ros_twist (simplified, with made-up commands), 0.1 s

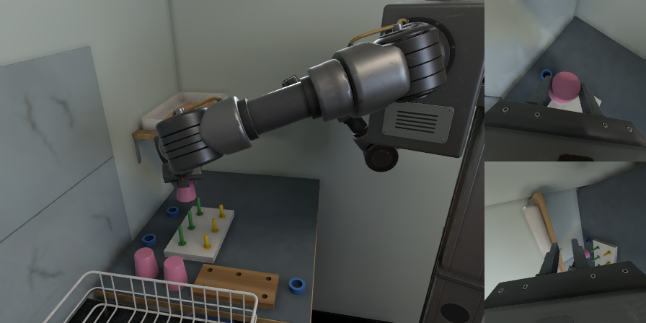R 522 -156 1172, 82 27 -50, -47 -15 -87, 25. L 667 164 995, 44 -52 -73, -76 -65 0, 52. Base. Camera -3 888 1531, 48 -76 -44, -86 -52 -3

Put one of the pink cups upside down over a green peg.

right_twist: {linear: {x: 0.000, y: 0.000, z: 0.000}, angular: {x: 0.00, y: 0.00, z: 0.00}}
right_gripper: {position: 0.025}
left_twist: {linear: {x: -0.058, y: -0.069, z: -0.012}, angular: {x: 0.00, y: 0.00, z: 0.00}}
left_gripper: {position: 0.048}
cmd_vel: {linear: {x: 0.000, y: 0.000}, angular: {z: 0.00}}
